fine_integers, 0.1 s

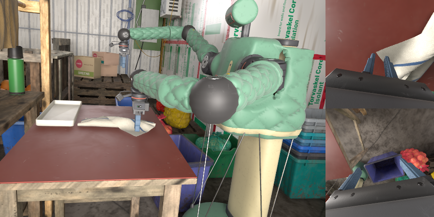R 567 -684 236, 0 0 -100, 0 -100 0, 110. L 579 101 38, 0 0 -100, -10 -99 0, 26. Base. Camera 771 1136 386, -27 -93 -24, -96 26 9
56715,-68399,23571,-31398,28,30,11000,57927,10124,3815,-31329,1613,40,2592,0,0,0

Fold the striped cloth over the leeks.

56722,-68399,23569,-31409,31,7,11000,57864,9966,1790,-31339,1611,17,2592,0,-4,2
